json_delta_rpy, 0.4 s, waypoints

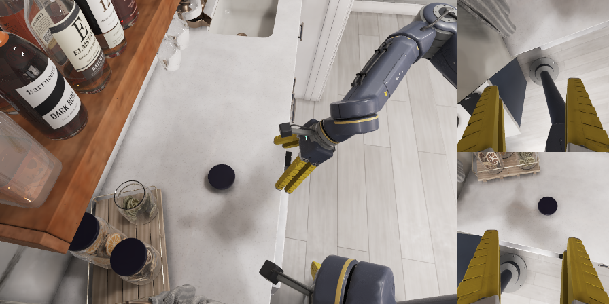R 587 -59 209, 44 32 -84, 48 -87 -8, 110. L 391 216 296, 0 0 -100, 15 -99 0, 110. Camera 482 297 894, 31 -40 -86, -84 -54 -5

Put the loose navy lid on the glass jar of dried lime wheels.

{"right": {"position": {"x": 135.5, "y": 24.1, "z": -76.7}, "rotation": {"roll": 7.7, "pitch": -19.8, "yaw": 10.1}}, "left": {"position": {"x": 0.0, "y": -0.1, "z": 0.0}}}
